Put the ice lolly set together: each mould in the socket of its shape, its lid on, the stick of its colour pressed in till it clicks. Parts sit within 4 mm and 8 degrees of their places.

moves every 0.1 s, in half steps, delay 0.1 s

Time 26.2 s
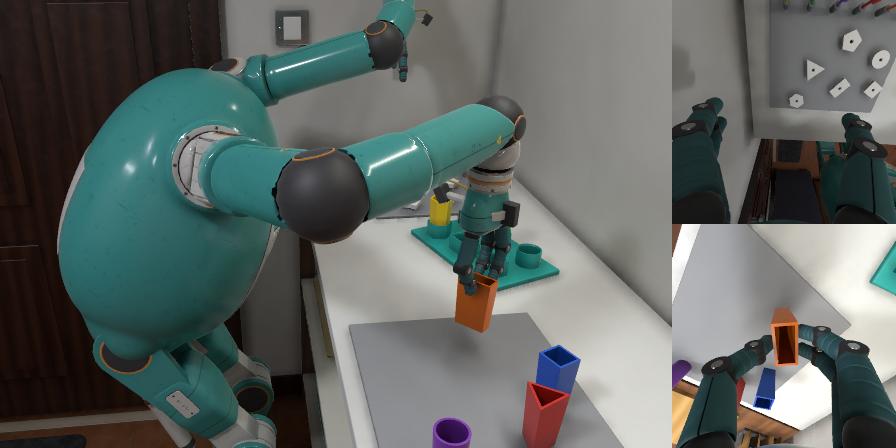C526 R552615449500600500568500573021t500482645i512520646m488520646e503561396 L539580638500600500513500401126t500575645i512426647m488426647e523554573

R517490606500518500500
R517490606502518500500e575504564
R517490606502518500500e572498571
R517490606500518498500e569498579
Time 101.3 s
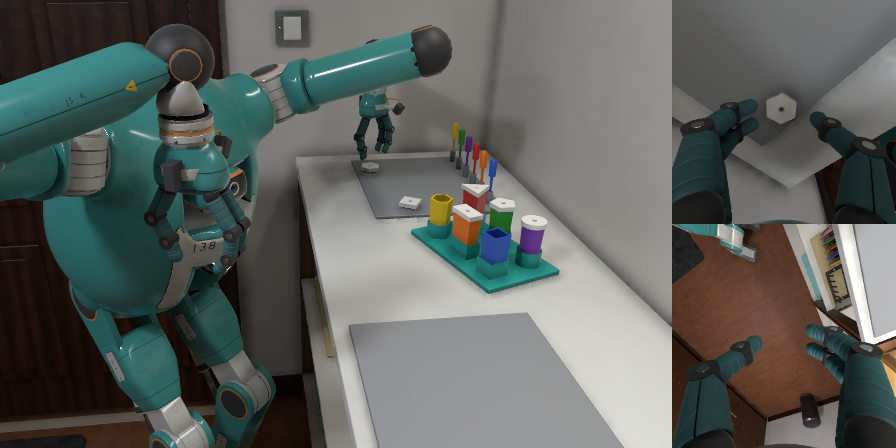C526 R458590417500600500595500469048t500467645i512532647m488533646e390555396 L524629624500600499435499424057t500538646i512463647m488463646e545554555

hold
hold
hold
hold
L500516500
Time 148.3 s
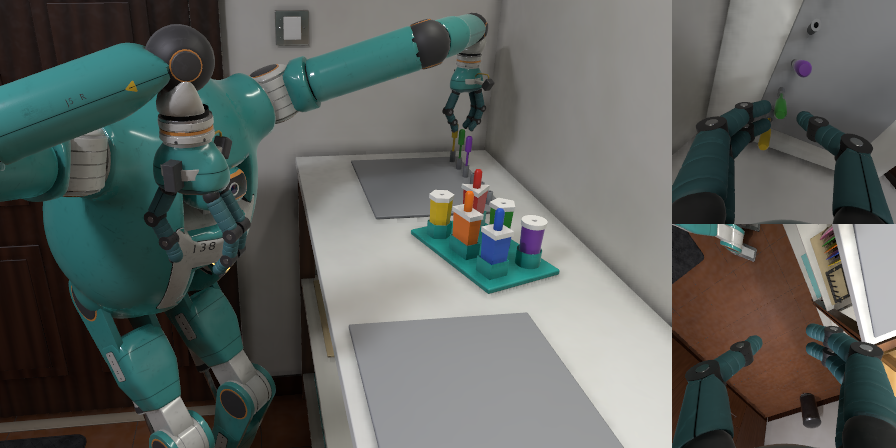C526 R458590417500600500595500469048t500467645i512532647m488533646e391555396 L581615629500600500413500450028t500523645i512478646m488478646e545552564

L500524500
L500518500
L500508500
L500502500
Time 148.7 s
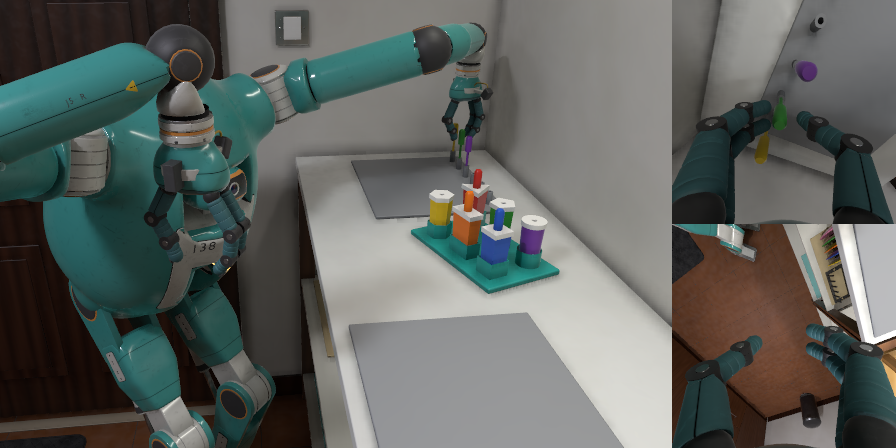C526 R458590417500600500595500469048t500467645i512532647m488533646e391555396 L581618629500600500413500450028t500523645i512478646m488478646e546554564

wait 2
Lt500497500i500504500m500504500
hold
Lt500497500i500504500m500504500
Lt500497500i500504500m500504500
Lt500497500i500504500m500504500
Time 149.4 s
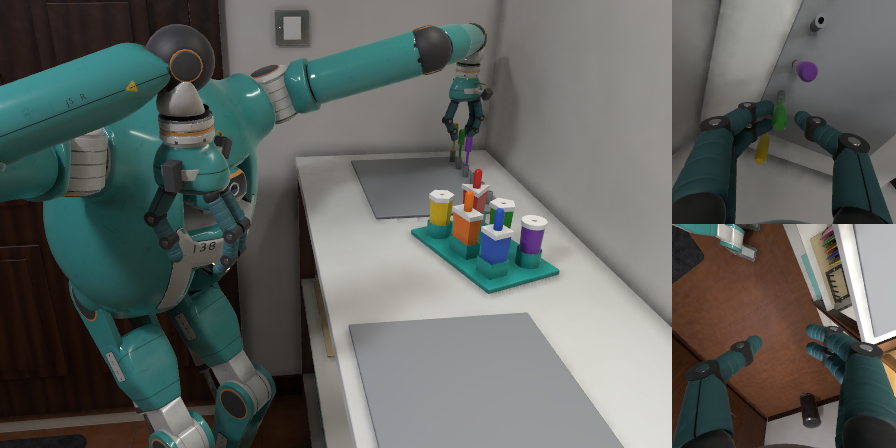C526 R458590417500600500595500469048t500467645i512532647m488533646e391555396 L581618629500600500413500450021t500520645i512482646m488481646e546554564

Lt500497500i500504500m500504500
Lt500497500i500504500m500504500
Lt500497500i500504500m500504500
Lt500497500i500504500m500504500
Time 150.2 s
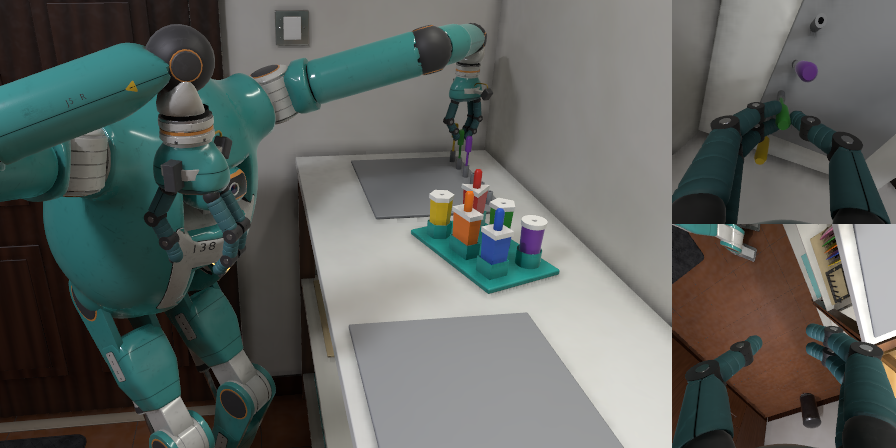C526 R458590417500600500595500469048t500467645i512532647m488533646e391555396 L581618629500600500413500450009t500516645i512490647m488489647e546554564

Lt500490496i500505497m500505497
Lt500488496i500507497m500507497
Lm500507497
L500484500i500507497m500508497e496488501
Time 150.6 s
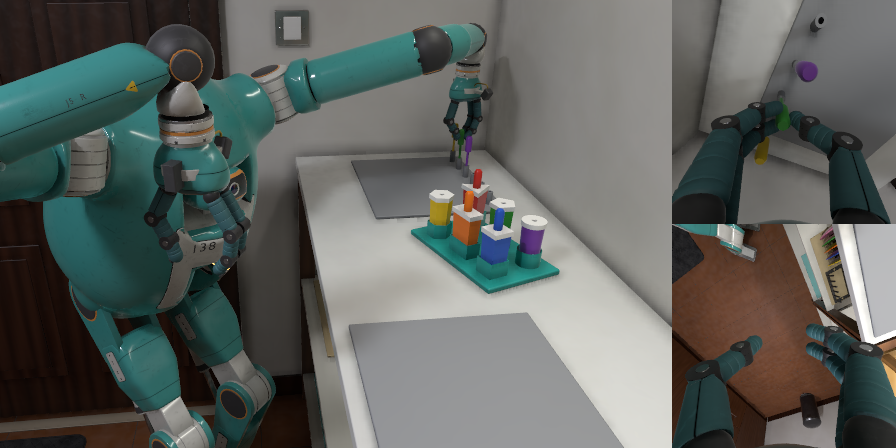C526 R458590417500600500595500469048t500467645i512532647m488533646e391555396 L581618629500600500413500450005t500513644i512491646m488490646e546554564

L500456500i500508497e492474503
L498424500e487464504
L498402498t500491496e483456506
L498402484e482460495
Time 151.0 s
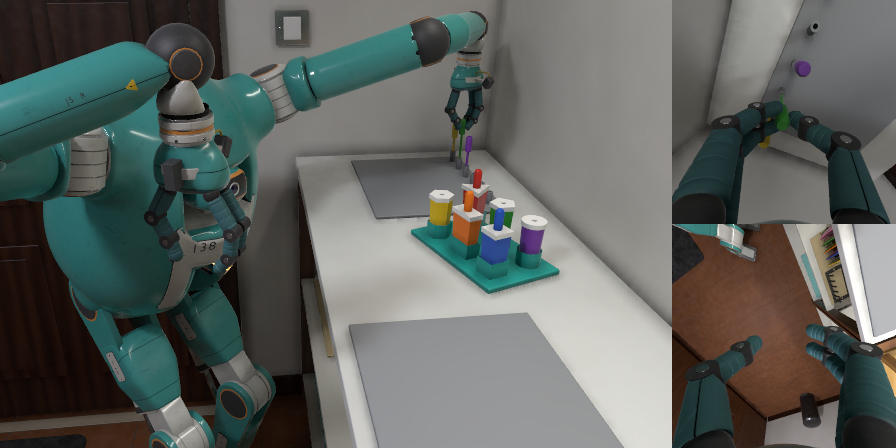C526 R458590417500600500595500469048t500467645i512532647m488533646e391555396 L581606629500600500413500450005t500512645i512491646m488490646e543547565

L500406462e479458477
L502428432
L500458407500500500500
L499484395
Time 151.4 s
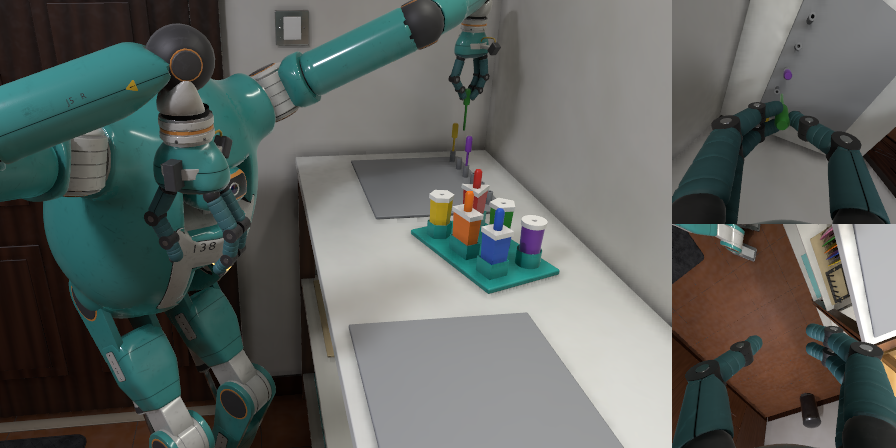C526 R458590417500600500595500469048t500467645i512532647m488533646e391555396 L581589618500600500413500450005t500512645i512491646m488490646e539540554

L500496389
L500500391e472504413
L500500391e468504418
L500500389e465508422
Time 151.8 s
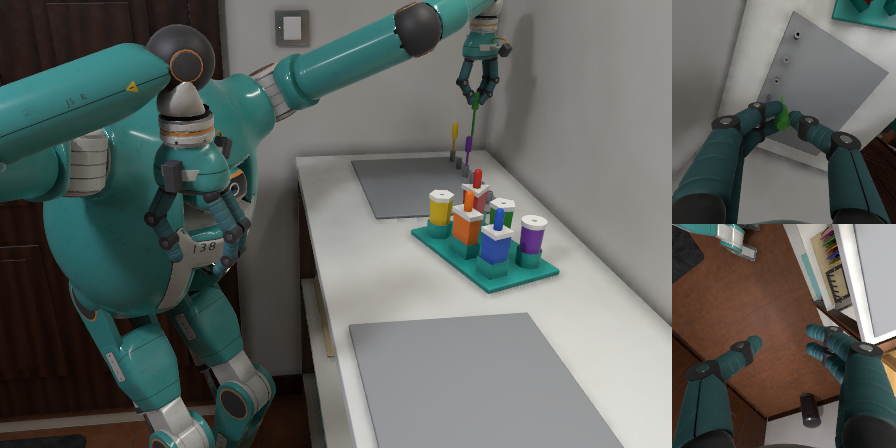C526 R458590417500600500595500469048t500467645i512532647m488533646e391555396 L581587594500600500413500450005t500512645i512491646m488490646e533541535

L500500389e462512426
L500498389e462514432
L500500391e459512437
L500502391
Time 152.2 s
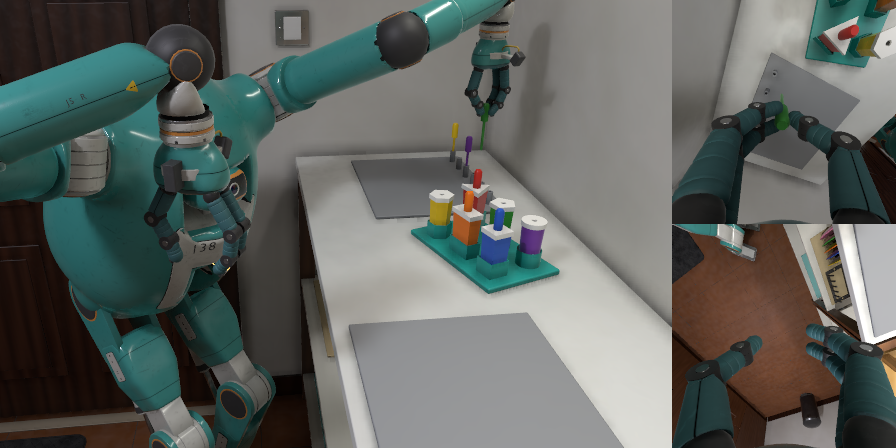C526 R458590417500600500595500469048t500467645i512532647m488533646e391555396 L581587570500600501413500450005t500512645i512491646m488490646e525544519

L500500389
L500500391e462512456
L500498391e455492465
L500498393e456492469
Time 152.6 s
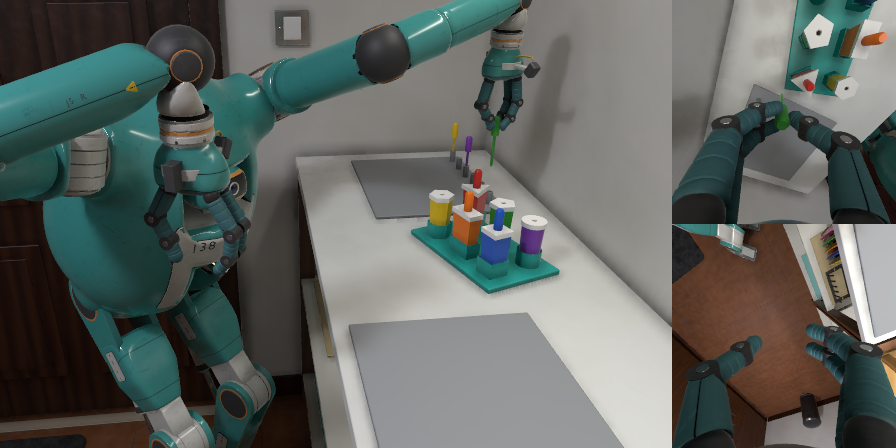C526 R458590417499600500595500469048t500467645i512532647m488533646e391555396 L581588545500600500413500450005t500512645i512491646m488490646e516546509

L500498393e464502472
L501506411
L500522443
L500522472498500498500
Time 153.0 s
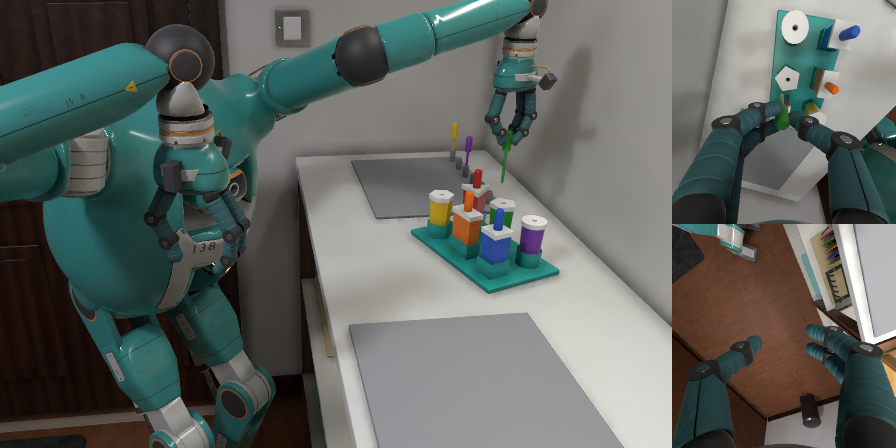C526 R458590417499600500595500469048t500467645i512532647m488533646e391555396 L580589524499600500413500450005t500512645i512491646m488490646e510548504

L499512490
hold
hold
hold
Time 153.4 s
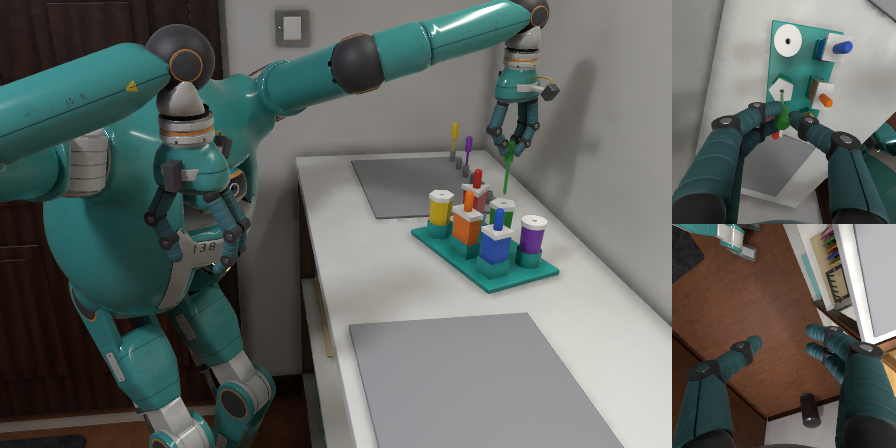C526 R458590417500600500595500469048t500467645i512532647m488533646e391555396 L580591522500600500413500450005t500512645i512491646m488490646e510549503

hold
L502506502498500502500
L503514505
L503520505498500502500
L502518502498500502500
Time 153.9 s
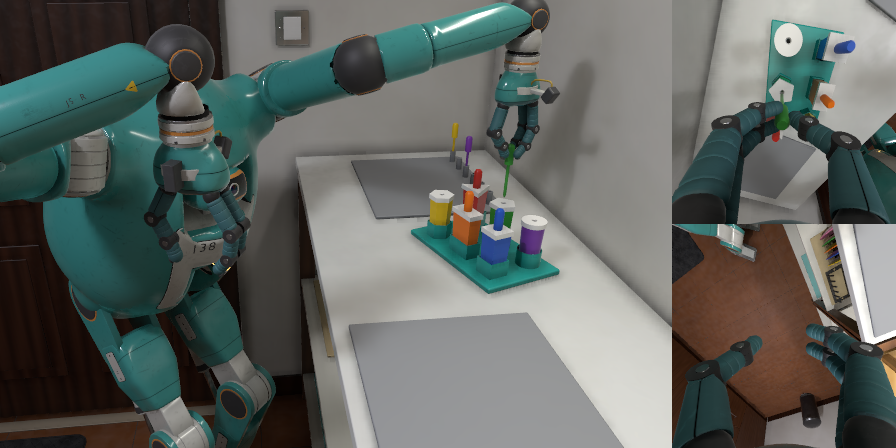C526 R458590417500600500595500469048t500467645i512532647m488533646e391555396 L581594523499600498413499450005t500512645i512491646m488490646e511550504

L500518502
L500520500498500500500
L500530500
L500540500
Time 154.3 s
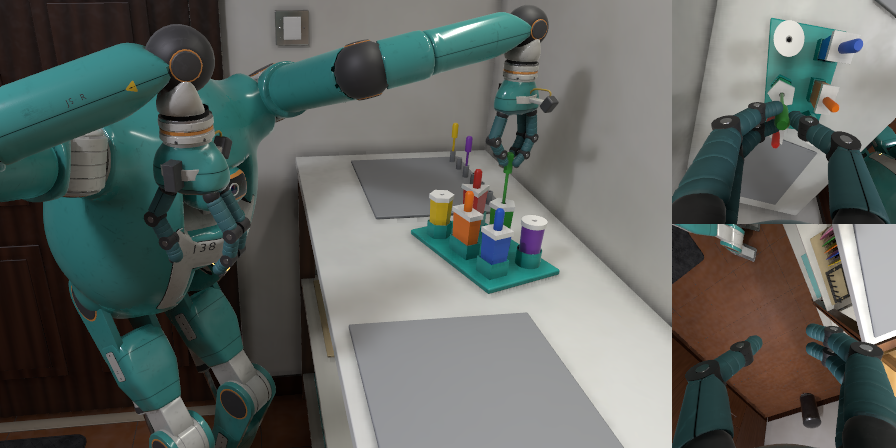C526 R458590417500600500595500469048t500467645i512532647m488533646e391555396 L581599523499600497413498450005t500512645i512491646m488490646e511553503

L500548500e499520492
L502548500e501518494
L500544500
L500536500
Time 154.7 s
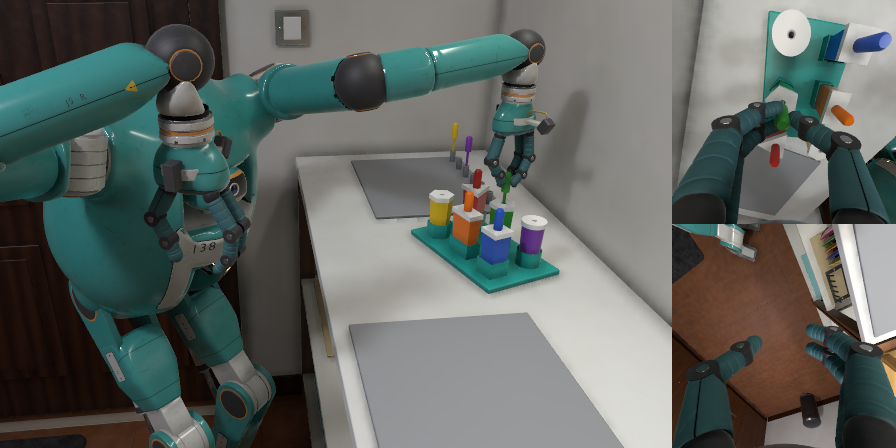C526 R458590417500600500595500469048t500467645i512532647m488533646e391555396 L581609523499600497413498450005t500512645i512491646m488490646e511557501

L500528498
L500520500
L500512500
hold
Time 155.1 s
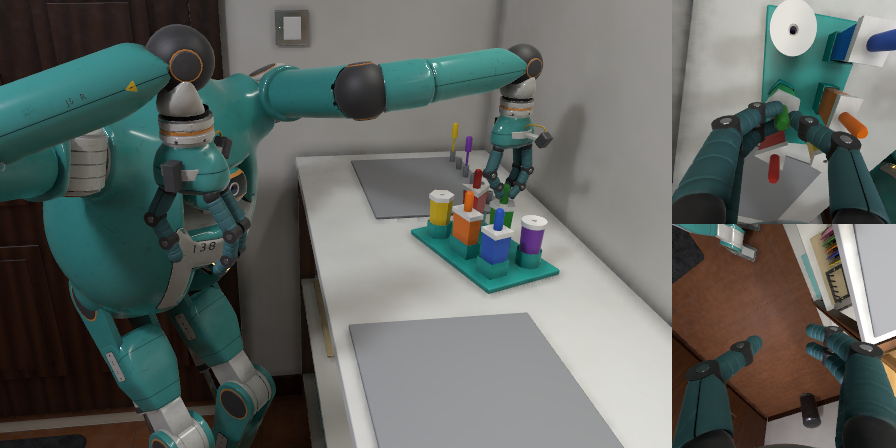C526 R458590417500600500595500469048t500467645i512532647m488533646e391555396 L581613523499600497413498450005t500512644i512491646m488490646e511560500

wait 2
L500504500t500495499i500504499m500504499
Lt500500501i500500501m500500501
L500502500t500501500i500498500m500498500
Lt500502500i500497500m500497500
L500500500t500503499i500496499m500496499
Lt500509500i500489500m500491500
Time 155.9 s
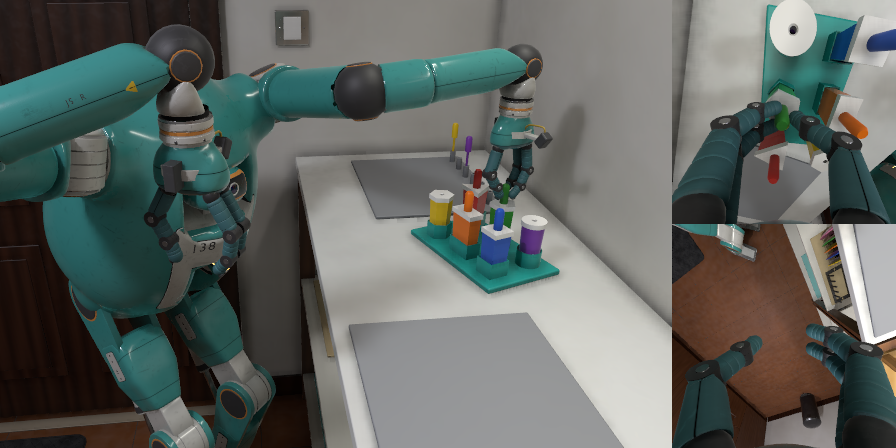C526 R458590417500600500595500469048t500467645i512532647m488533646e391555396 L581613523499600497413498450009t500515645i512489646m488487646e511560500

L500496500t500509500i500488500m500490500
L500490500t500506501i500492501m500493501
L500460500
L499434506
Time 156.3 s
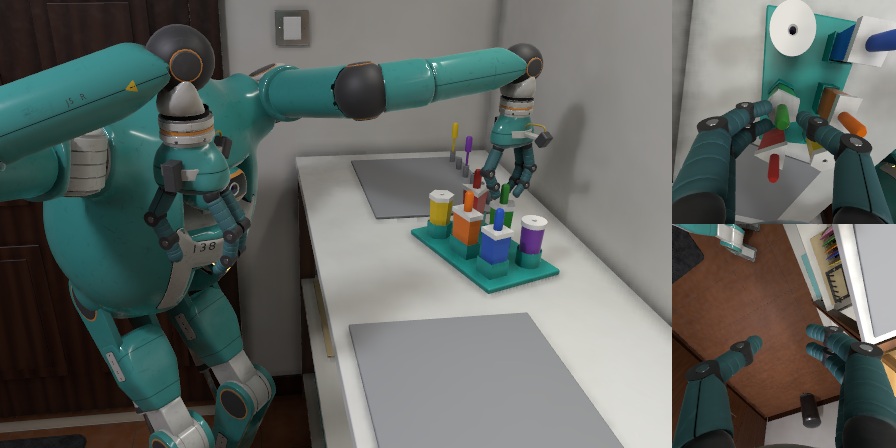C526 R458590417500600500595500469048t500467645i512532647m488533646e391555396 L581611523499600497413498450028t500523645i512478647m488478646e511558501

L500442540e510462518
L499468577e519470525
L499490599e528480528
L498502607502500500500e534488531
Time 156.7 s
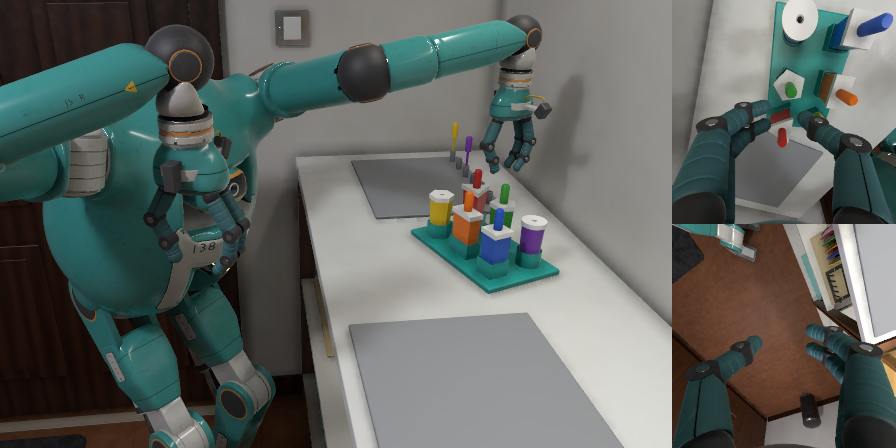C526 R458590417500600500595500469048t500467645i512532647m488533646e391555396 L581601534499600497413498450029t500524646i512477647m488478647e515551506

L498506609e539492536
L498510611e542496541
L500506609e542490547
L498504609e543488553
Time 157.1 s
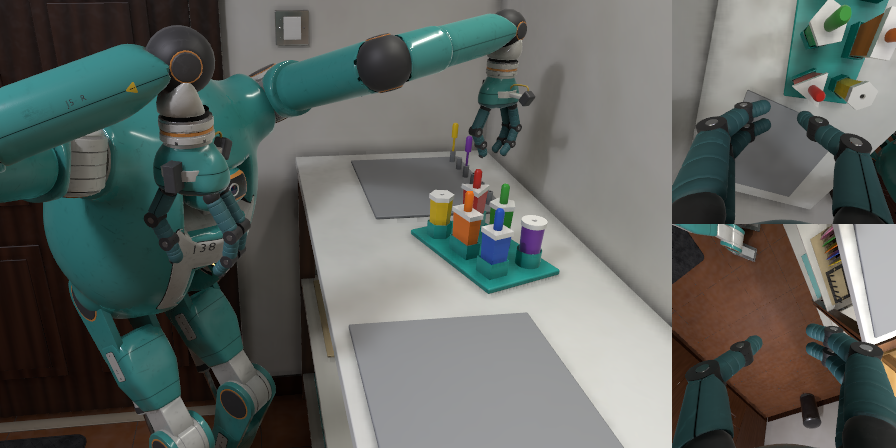C526 R458590417500600500595500469048t500467645i512532647m488533646e391555396 L580602558499600498413498450029t500524646i512477647m488478647e524549515

L498504609502500500500e542490557
L498504609
L498506609
L500506609
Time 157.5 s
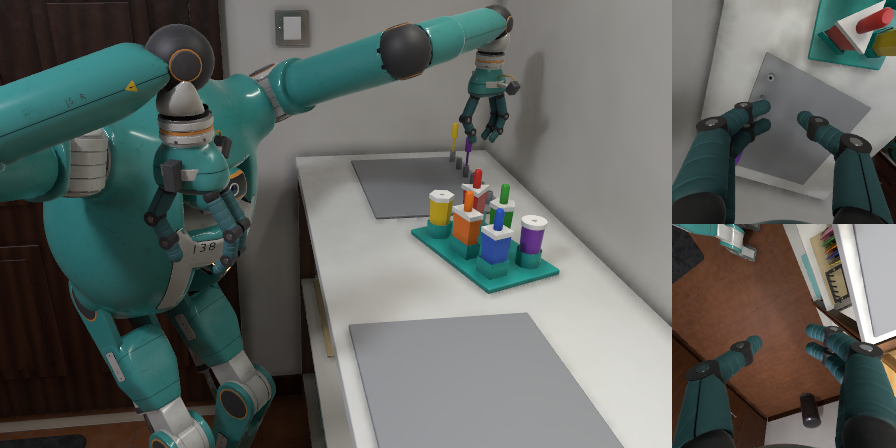C526 R458590417500600500595500469048t500467645i512532647m488533646e391555396 L580603582499600498413498450029t500524646i512477647m488478647e533548529

L500504609502500498500
L498504611e530492581
L498504609
L498504609502500500500
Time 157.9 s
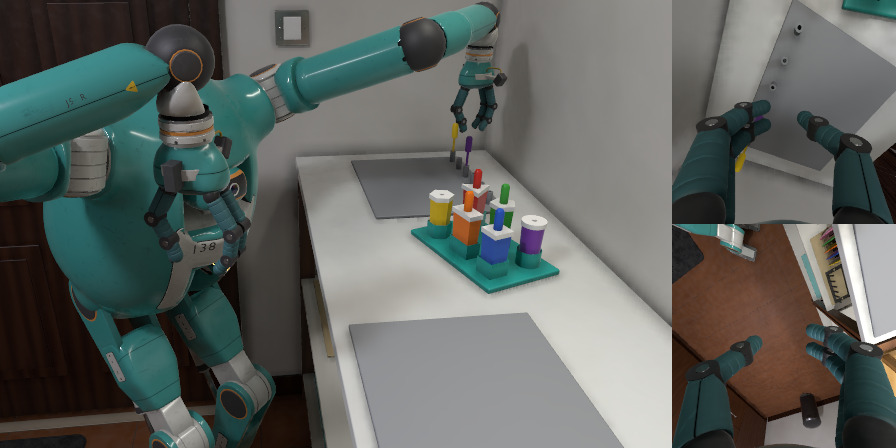C526 R458590417500600500595500469048t500467645i512532647m488533646e391555396 L580604606500600499413499450029t500524646i512477647m488478647e540547547

L498504609
L498504609
L499504605
L498506597e500506593
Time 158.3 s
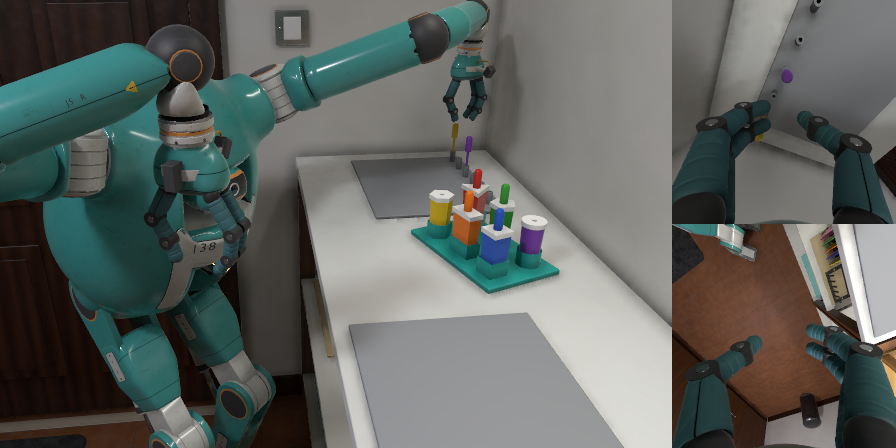C526 R458590417500600500595500469048t500467645i512532647m488533646e391555396 L580604630499600499413499450029t500524646i512477647m488478647e544549568

L500516571502500498500e498508566
L500526540e501510536
L502518516e502510512
hold
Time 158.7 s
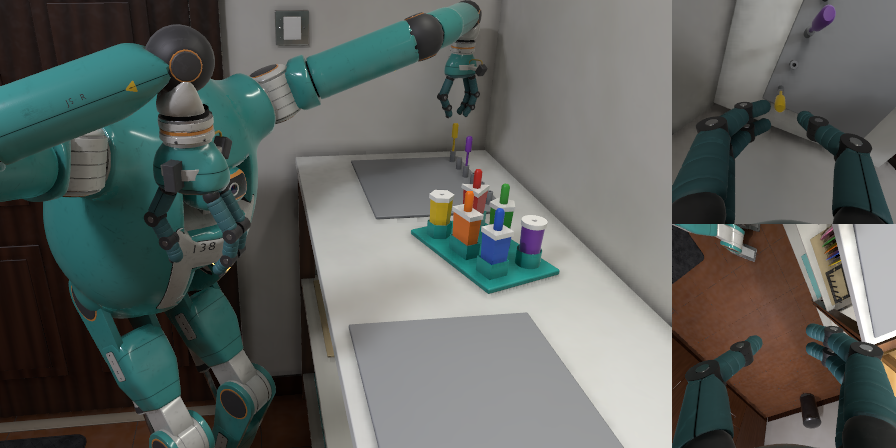C526 R458590417500600500595500469048t500467645i512532647m488533646e390554396 L579608644500600500413500450029t500524646i512477647m488478647e544551579

L500502500
hold
hold
L499518496
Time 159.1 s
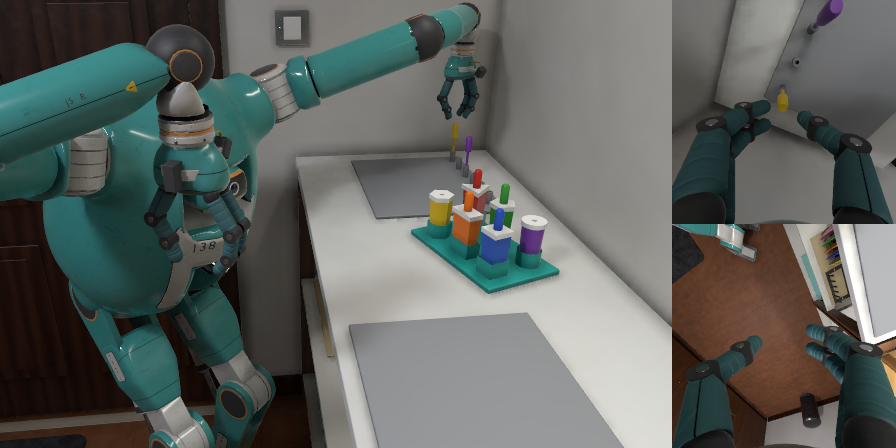C526 R458590417500600500595500469048t500467645i512532647m488533646e390555396 L580608644500600500413500450029t500524646i512477647m488478647e544551578

L499534494
L501538496
L500534498
L500526500
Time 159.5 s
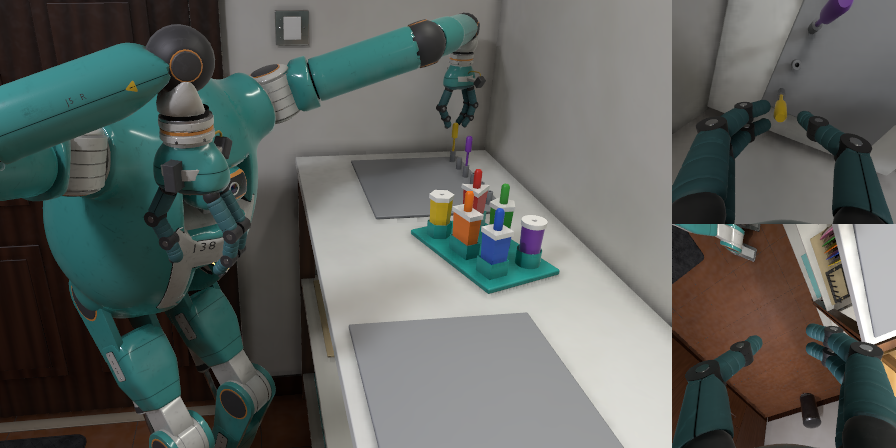C526 R458590417500600500595500469048t500467645i512532647m488533646e391555396 L579616643500600500413500450029t500524646i512477647m488478647e545554577

L500518500
L500510500
hold
hold
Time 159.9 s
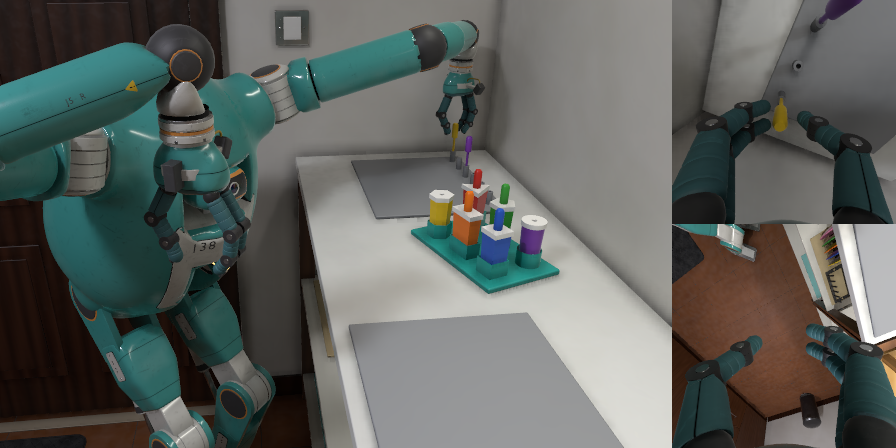C526 R458590417500600500595500469048t500467645i512532647m488533646e390555396 L579619643500600500413500450029t500524646i512477647m488478647e546556577

hold
Lt500495500i500506500m500505500
hold
Lt500495500i500506500m500505500
Lt500495500i500506500m500505500
Lt500495500i500506500m500505500
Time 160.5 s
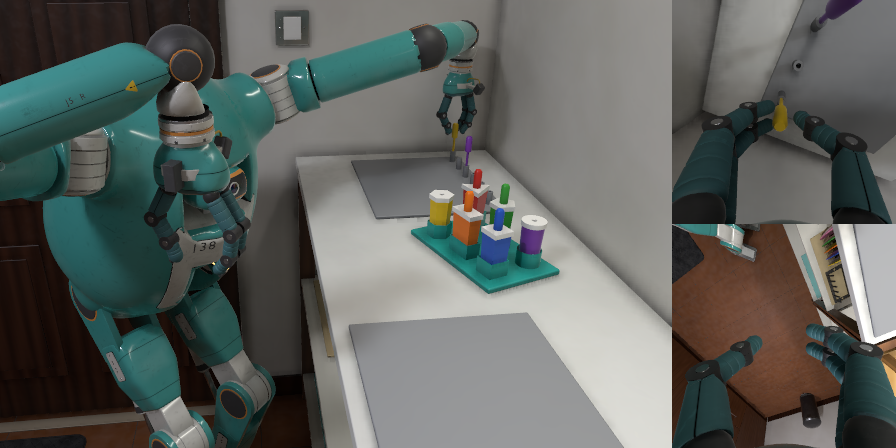C526 R458590417500600500595500469048t500467645i512532647m488533646e390555396 L579619643500600500413500450018t500518646i512483647m488483647e546556577

Lt500495500i500506500m500505500
Lt500495500i500506500m500505500
Lt500495500i500506500m500505500
L500484500t500498499i500502499m500501499
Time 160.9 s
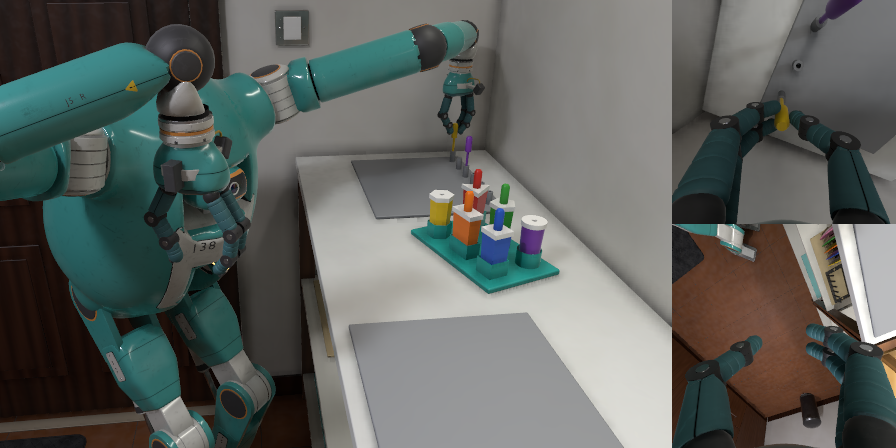C526 R458590417500600500595500469048t500467645i512532647m488533646e390555396 L579619643500600500413500450008t500513646i512489647m488487647e545556577

L500458500t500494497i500504498m500504498
L496440485t500490495i500507496m500508496e490466488
L490438460t500488494i500509496m500510496
L484448433
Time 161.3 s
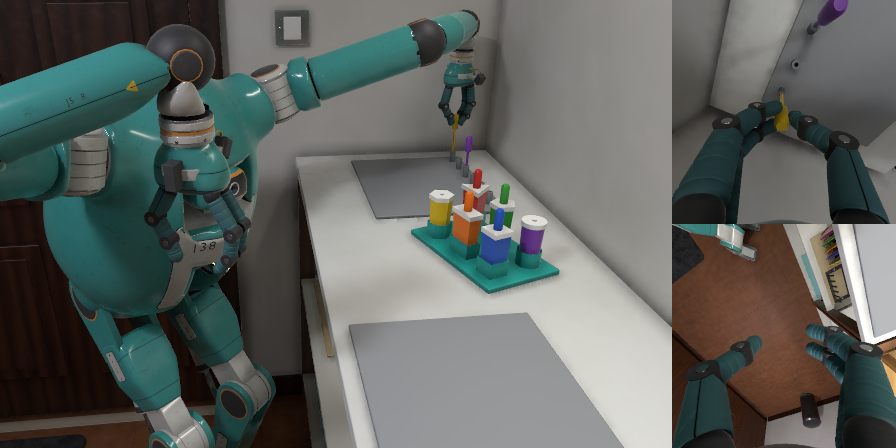C526 R458590417499600500595500469048t500467645i512532647m488533646e391555396 L579609641500600500413500450005t500512645i512491647m488488646e544550573

L479466410
L477480397t500490496e485478397
L475484397i500509496
L475482399498500502500
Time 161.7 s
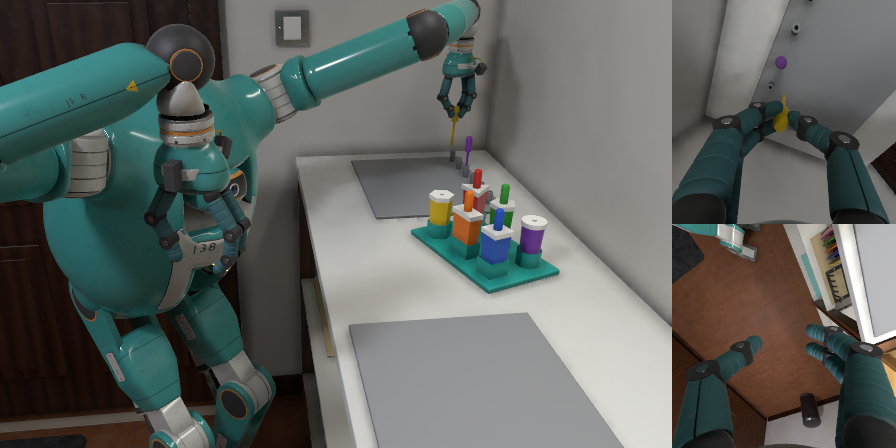C526 R458590417500600500595500469048t500467645i512532647m488533646e391555396 L574602621501600501413501450004t500511645i512491646m488488646e540545551

L475484397
L477484397e461494407
L477484397e455494410
L475484399e452500416
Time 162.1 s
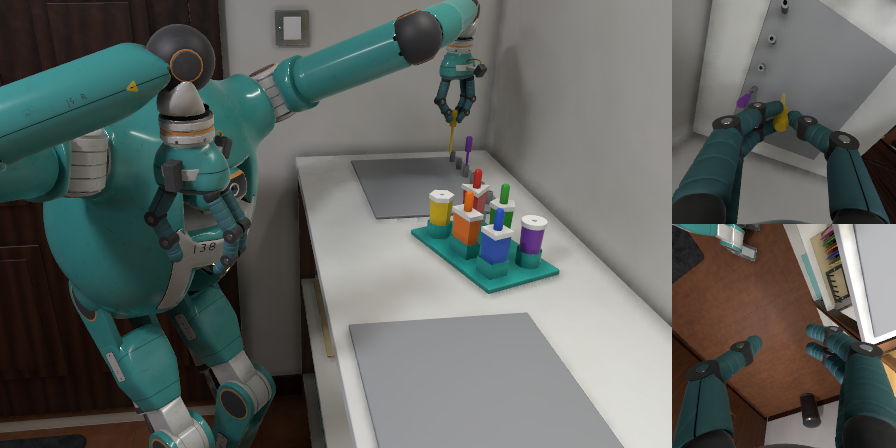C526 R458590417500600500595500469048t500467645i512532647m488533646e391555396 L569598599500600500413500450004t500511645i512491646m488488646e532544531

L475484397e445500419
L477482397
L477482397
L475484399
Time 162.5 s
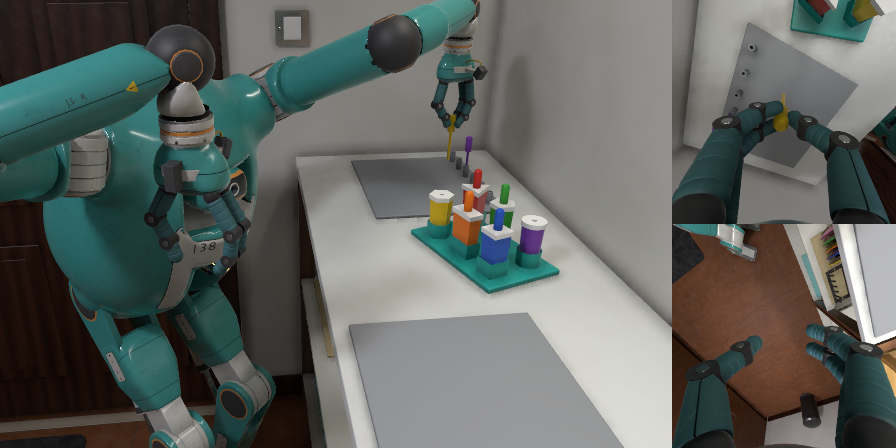C526 R458590417499600500595500469048t500467645i512532647m488533646e391555396 L563595576500600500413500450004t500511645i512491646m488488646e519545513

L475484397
L475482397e429508445
L477482397
L476484399e423500458
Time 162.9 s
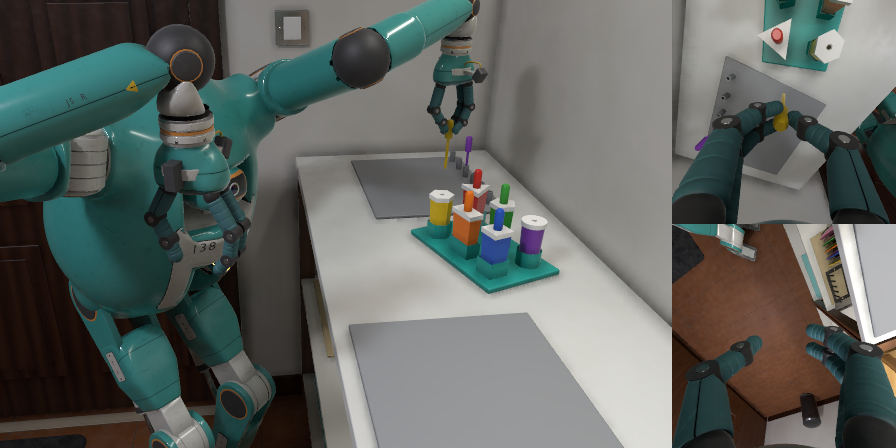C526 R458590417500600500595500469048t500467645i512532647m488533646e391555396 L557591554500600500413500450004t500511645i512491646m488488646e504548501

L476486401498500500500e422490468
L481494420e439500475
L487510450
L496518473
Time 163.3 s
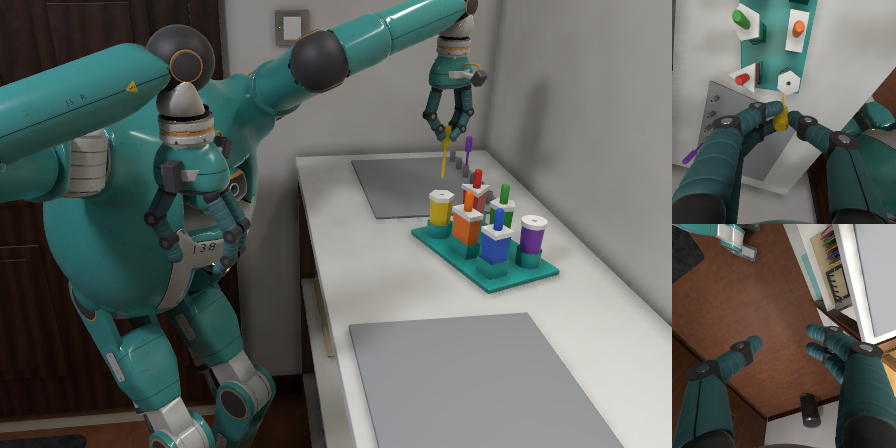C526 R458590417500600500595500469048t500467645i512532647m488533646e391555396 L553589535500600500413500450004t500511645i512491646m488488646e491548495

L499512490
hold
hold
hold
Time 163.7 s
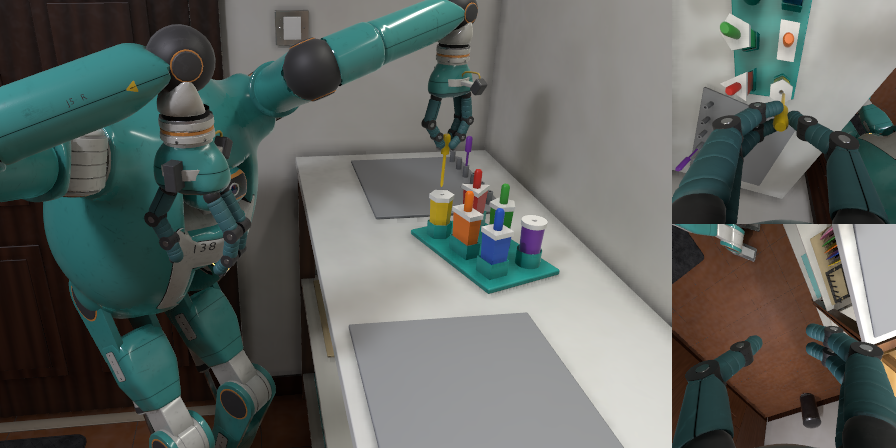C526 R458590417500600500595500469048t500467645i512532647m488533646e391555396 L552591532500600499413500450004t500511645i512491646m488488646e491549494

hold
L502510502503500496500
L501522504505500495500
L500528502
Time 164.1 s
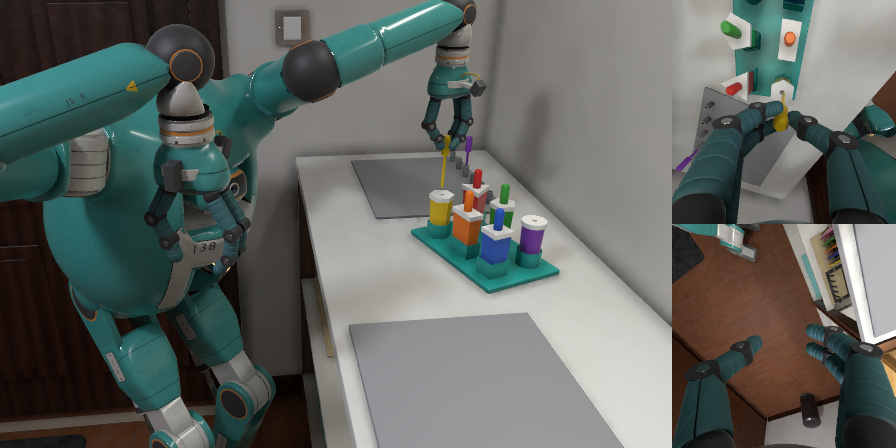C526 R458590417500600500595500469048t500467645i512532647m488533646e391555396 L553594533502600501413502450004t500511645i512491646m488488646e490551493

L500528500502500498500
L502534500
L500540500
L500546500
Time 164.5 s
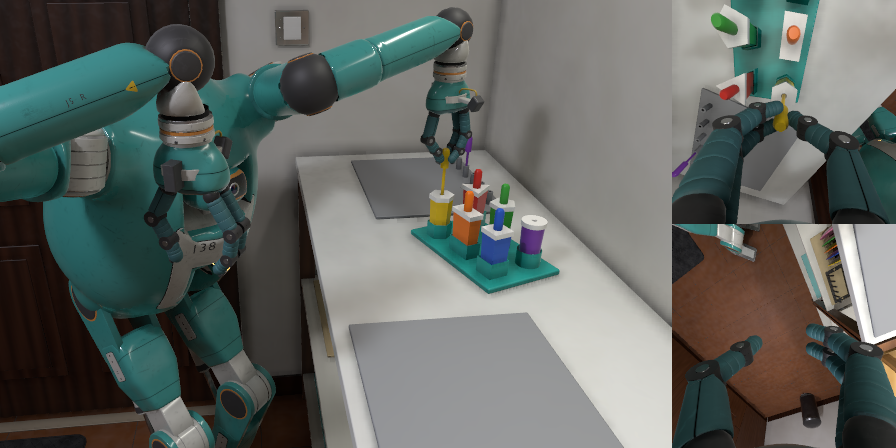C526 R458590417500600500595500469048t500467645i512532647m488533646e391555396 L553601533503600502413503450004t500511645i512491646m488488646e490556492

L500550500e497522493
L500546500
L500538500
L500528500
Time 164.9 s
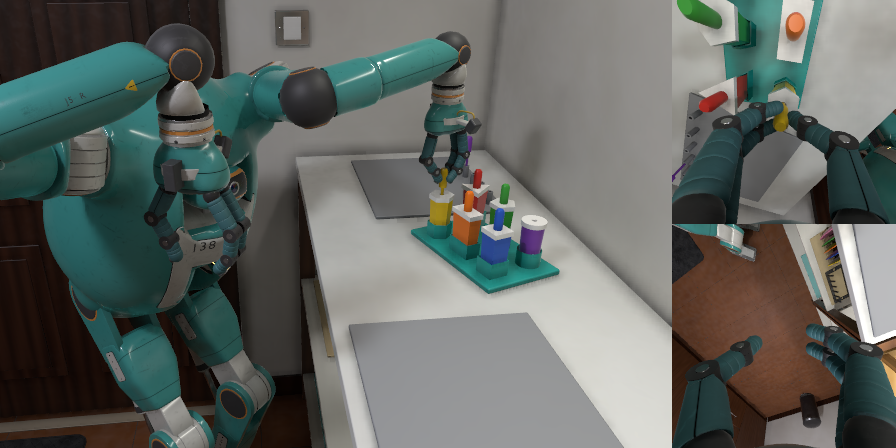C526 R458590417500600500595500469048t500467645i512532647m488533646e390554396 L553611533503600502413503450004t500511645i512491646m488488646e490561491

L500518500
L500510500
hold
hold
Lt500492497i500506498m500508497
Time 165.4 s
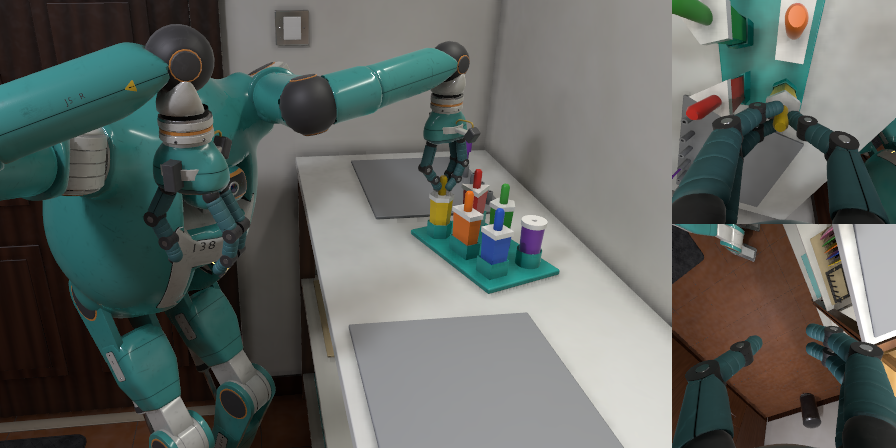C526 R458590417500600500595500469048t500467645i512532647m488533646e390554396 L553613533503600502413504450005t500512645i512491646m488488646e490563490

L500502500t500497499i500502499m500503499
Lt500501500i500499500m500499500
L500500500t500502500i500498500m500498500
Lt500503500i500497500m500497500
L500498500t500504500i500496500m500496500
Lt500510500i500487500m500489500
L500492500t500508500i500489500m500492500
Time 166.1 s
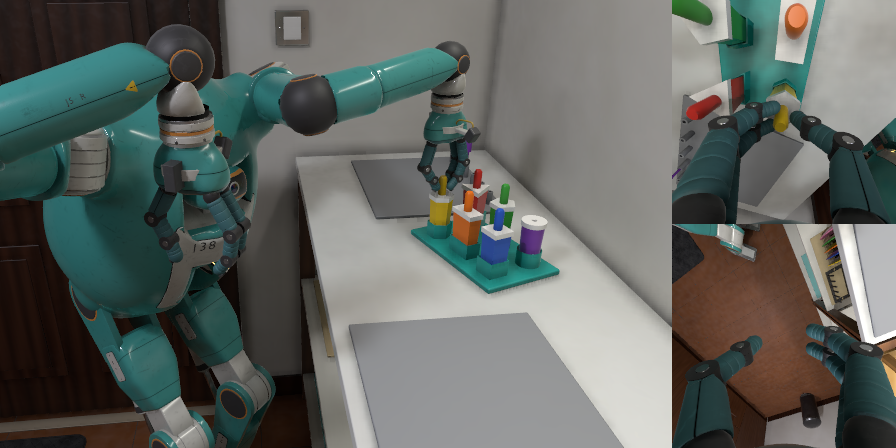C526 R458590417500600500595500469048t500467645i512532647m488533646e390554396 L553613533503600502413503450017t500518645i512485646m488482646e490562490

L500464500m500495500
L501438506t500502500
L511442532i500499500
L521462560e549458527
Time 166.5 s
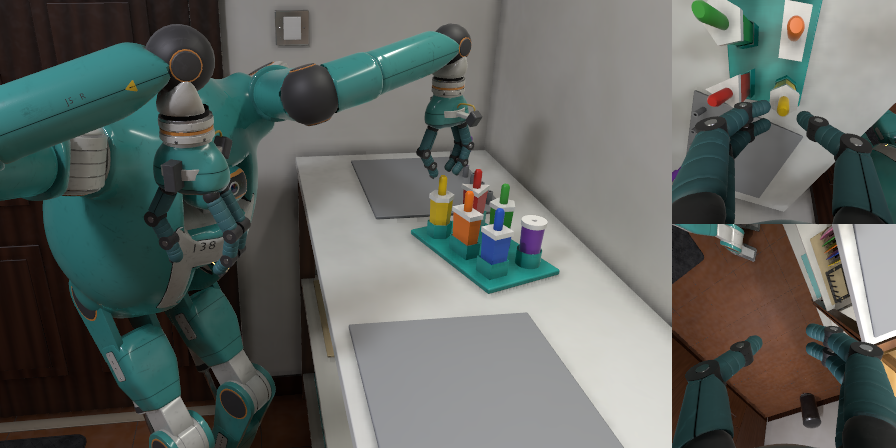C526 R458590417500600500595500469048t500467645i512532647m488533646e390554396 L554603536503600502413504450029t500523645i512477646m488477646e492557492

L531486579498500502500e563466536
L535502592e576474544
L534510596500500502500e576484546
L534506596e573484551
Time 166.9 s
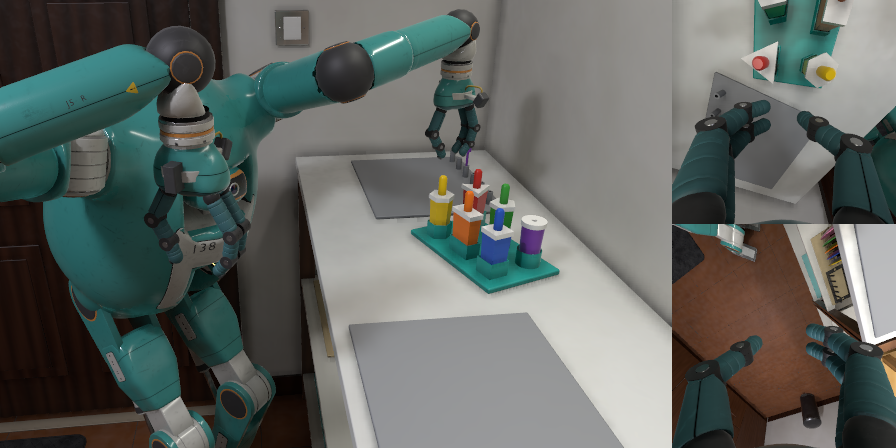C526 R458590417500600500595500469048t500467645i512532647m488533646e390555396 L561601555502600501413502450029t500523645i512477646m488477646e508550502

L532508596e574488560
L535506594500500500500e571488565
L534506596e568490571
L534506596500500500500e564494574
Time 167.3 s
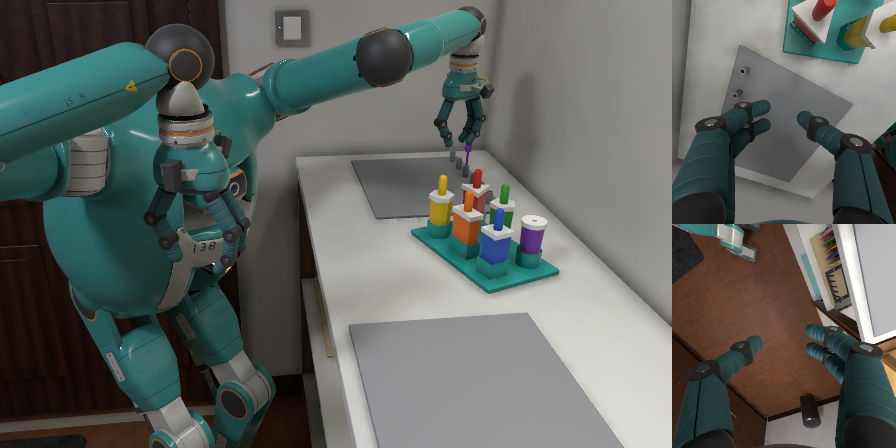C526 R458590417500600500595500469048t500467645i512532647m488533646e390554396 L568603576501600500413501450029t500523645i512477646m488477646e523547516

L534506596e557494577
L536504596500500500500
L535504594
L533506594
